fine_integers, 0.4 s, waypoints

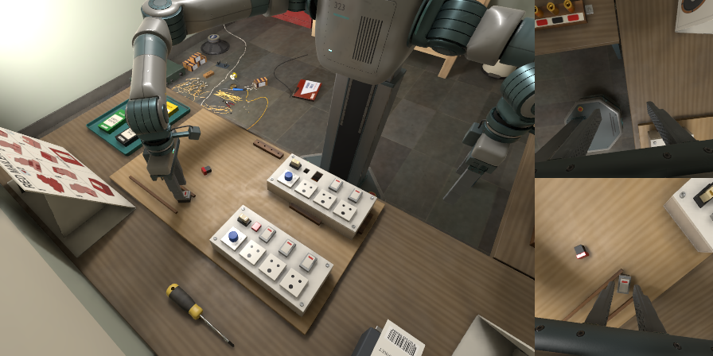R 726 -179 74, 0 0 -100, 77 63 0, 36. L 363 417 167, 0 0 -100, 100 0 0, 90. Base. Camera 950 320 727, -48 -39 -79, -60 80 -3
72583,-17890,7417,13439,28382,-52,3635,36315,41706,16708,22194,22233,-7,8975,0,0,0

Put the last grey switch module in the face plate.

72600,-17913,4867,13313,28406,40,3635,36332,41697,16698,22196,22234,-11,8975,11,-8,-1
